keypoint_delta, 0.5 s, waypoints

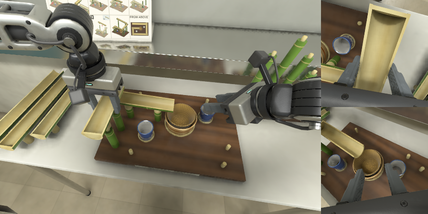R 146 325 274, -44 69 57, 79 0 61, 40. L -146 332 264, 0 100 0, -99 0 14, 50. Base. Head 8 52. Camera 512, 0 78 62, 100 0 0

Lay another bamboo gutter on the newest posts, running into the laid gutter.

R670486535527501533541500509 L499500500511499499491499502 B500500500 E500500
